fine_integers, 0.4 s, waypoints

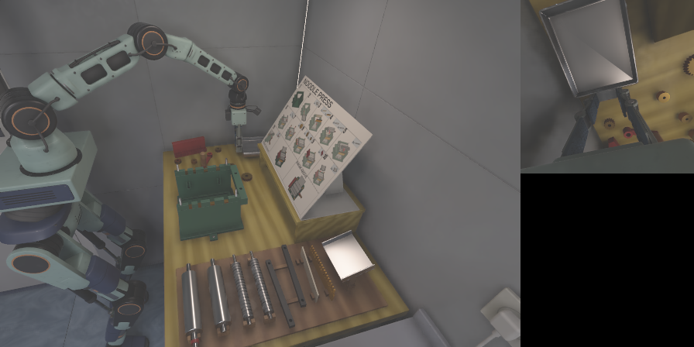R 622 253 38, 0 1 -100, -8 -100 -1, 39. Base. Camera 411 -773 700, 23 75 -62, 96 -27 4
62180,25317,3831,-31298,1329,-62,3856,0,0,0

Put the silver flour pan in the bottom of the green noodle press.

51679,22092,15699,-31353,1023,-38,2606,-17,-1,0
